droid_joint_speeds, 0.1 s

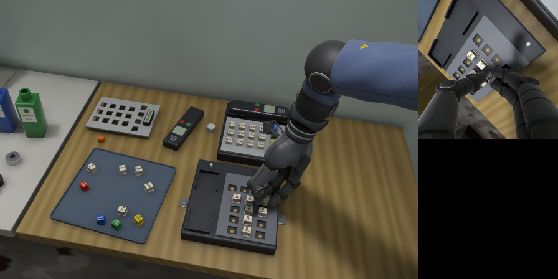R joints 121 42 -129 115 -58 27 -154, 647 -210 68, -19 19 -96, 68 -68 -27, 8, tips 0 -16 176, 15 15 178, -15 15 178. Torso joints 577. Base. Camera 64 -184 806, 69 13 -71, 25 -97 6

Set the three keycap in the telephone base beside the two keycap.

[-0.03, 0.03, 0.00, 0.00, 0.04, -0.03, -0.05, 1.00, 0.000, 0.000, 0.000, 0.000, 0.000, 0.000, 0.000, 0.000, 0.000, 0.000, 0.000, 0.000, 0.00]
